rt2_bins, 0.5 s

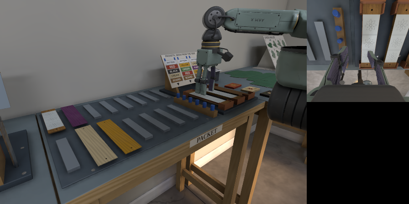R 548 -109 68, 0 -1 -100, 0 -100 1, 53. Base. Camera 151 440 260, 75 -55 -36, -59 -80 -1

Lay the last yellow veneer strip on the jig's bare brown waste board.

0 126 221 128 128 128 128 142 128 128 128
